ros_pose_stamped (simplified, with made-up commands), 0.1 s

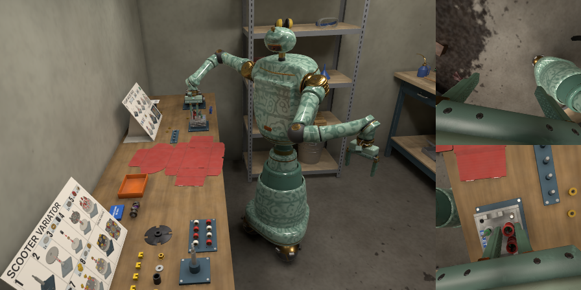R 352 -469 97, 17 22 -96, 82 -57 1, 25. L 154 573 83, 0 0 -100, 0 -100 0, 110. Base. Camera 1354 1135 832, -53 -72 -46, -79 61 -4
right_pose: {position: {x: 0.3523, y: -0.4692, z: 0.0968}, orientation: {x: -0.876, y: -0.461, z: -0.128, w: 0.060}}
right_gripper: {position: 0.0255}
left_pose: {position: {x: 0.1542, y: 0.5733, z: 0.0828}, orientation: {x: -1.000, y: 0.000, z: 0.001, w: 0.001}}
left_gripper: {position: 0.1100}
base: {forward: 0.0000, left: 0.0000, turn_left: 0.000}

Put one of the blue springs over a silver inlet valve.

right_pose: {position: {x: 0.3526, y: -0.4693, z: 0.1124}, orientation: {x: -0.876, y: -0.461, z: -0.128, w: 0.060}}
right_gripper: {position: 0.0345}
left_pose: {position: {x: 0.1543, y: 0.5733, z: 0.0828}, orientation: {x: -1.000, y: 0.000, z: 0.001, w: 0.001}}
base: {forward: -0.0002, left: -0.0001, turn_left: 0.000}
